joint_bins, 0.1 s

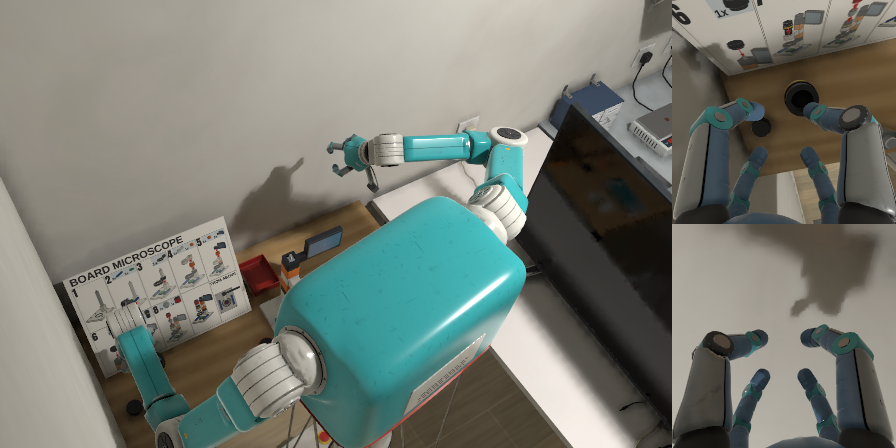R joints 37 63 -43 129 31 -78 30, 488 -285 1171, 71 0 -70, 56 60 57, 44, tips 0 -29 123, 29 0 123, 0 29 123, -29 0 123. L joints 13 25 -7 88 29 -89 124, 439 361 923, 14 -6 -99, 40 -91 11, 52, tips 0 33 123, 33 0 123, 0 -32 123, -33 0 123. Torso joints 673. Base. Camera -352 557 2414, 43 -44 -79, -64 -77 8

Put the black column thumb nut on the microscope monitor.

128 128 128 128 128 128 128 88 128 128 128 128 128 128 128 128 128 128 128 128 126 128 127 118 123 134 129 105 128 128 128 128 128 128 128 128 128 128 128 128 128 128 128 128
